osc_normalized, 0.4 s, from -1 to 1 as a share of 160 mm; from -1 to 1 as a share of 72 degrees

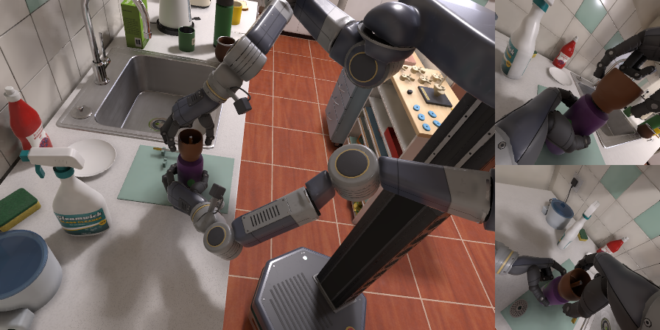R 483 -292 196, -1 0 -100, 99 -17 -1, 69, tips 15 5 124, 24 88 125, 6 89 125, -10 40 66, -21 40 59. L 485 -288 93, -49 -84 -24, -86 51 1, 58, tips 15 -10 124, 24 -83 125, 6 -83 125, -10 -43 56, -22 -42 51. Base. Camera 661 214 720, -39 -56 -73, -89 43 14

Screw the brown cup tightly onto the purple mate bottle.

[0.001, 0.002, 0.000, 0.001, 0.002, 0.441, -0.44, 0.000, 0.000, 0.000, 0.000, 0.000, 0.000, 0.000, 0.000, 0.000, 0.000, 0.000, 0.000, 0.000, 0.000, 0.000, 0.000, 0.000, 0.000, 0.000, 0.000, 0.000, 0.10, 0.000, 0.000, 0.000, 0.000, 0.000, 0.000, 0.000, 0.000, 0.000, 0.000, 0.000, 0.000, 0.000, 0.000, 0.000, 0.000, 0.000, 0.000]
